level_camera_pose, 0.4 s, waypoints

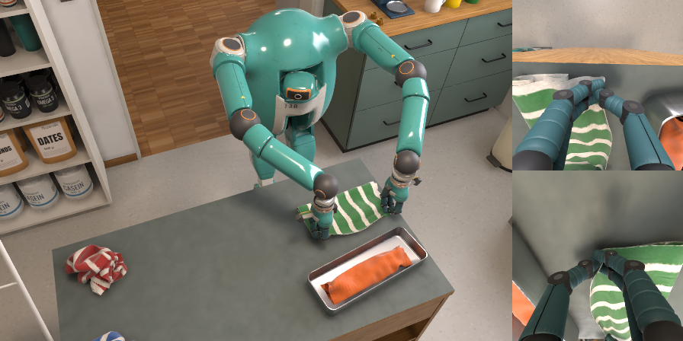R 190 1213 784, 2 100 -2, -32 2 95, 0, tips 0 -4 145, 12 0 145, -12 6 148. L 431 1218 884, 0 100 1, 33 1 -95, 0, tips 0 -1 144, 12 1 146, -12 -2 146. Base. Camera 2101, -1 76 66, 100 1 0
R547803446502600498468502595000t500500500i500500500m500500500 L608805471500600501533501405000t500500500i500500500m500500500 B500500500

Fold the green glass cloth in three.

R547802447502600497468504595001t500526484i500484491m500476486 L607802471t500477484i500518489m500519490
